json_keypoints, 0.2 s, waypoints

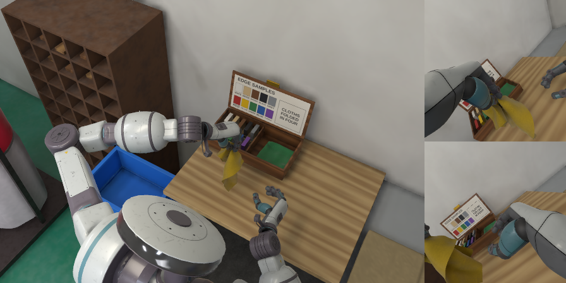R 628 -5 156, 53 78 -35, 83 -56 2, 34, tips 21 30 153, 30 85 155, 6 85 155. L 675 161 290, 24 -11 -96, -86 43 -26, 0, tips 16 -52 152, 33 -58 153, 6 -67 156. Base. Camera -220 -305 1524, 54 34 -77, 52 -85 -1
{"right": {"points": [565.0, -97.7, 197.1, 606.0, 10.4, 155.0, 650.9, -19.7, 156.1], "thumb": [21.4, 30.5, 153.4], "index": [29.6, 84.9, 154.7], "middle": [5.9, 85.0, 154.7]}, "left": {"points": [646.6, 174.6, 406.1, 666.7, 165.3, 287.7, 684.0, 156.8, 293.0], "thumb": [15.6, -52.5, 151.7], "index": [33.3, -57.6, 152.8], "middle": [6.2, -66.9, 156.4]}, "base": [0.0, 0.0, 0.000]}

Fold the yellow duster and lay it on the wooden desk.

{"right": {"points": [560.2, -96.5, 194.0, 603.7, 11.2, 153.6, 647.8, -20.0, 153.9], "thumb": [21.5, 31.0, 153.4], "index": [29.7, 84.7, 154.7], "middle": [5.9, 84.4, 154.6]}, "left": {"points": [647.9, 172.4, 407.3, 667.3, 163.2, 288.8, 684.6, 154.7, 294.0], "thumb": [25.5, -80.6, 139.0], "index": [28.1, -43.3, 145.5], "middle": [6.6, -52.8, 148.9]}, "base": [0.3, -0.5, 0.001]}
